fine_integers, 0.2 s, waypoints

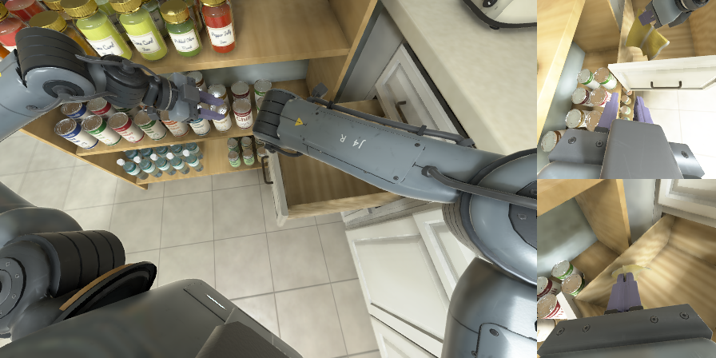R 592 117 742, 80 1 -60, 0 -100 -1, 2. L 440 336 791, 62 -38 -69, -75 -55 -37, 30. Base. Head 31 69. Camera 208 29 1184, 31 19 -93, 52 -85 0
59249,11748,74238,-27979,60,-14051,249,44022,33559,79134,24698,-14963,12303,2963,0,0,0,5480,12013

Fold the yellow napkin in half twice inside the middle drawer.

59747,11383,71556,-28296,665,-13872,0,44019,33553,79136,24693,-14963,12305,2963,-27,-31,1,5382,11978
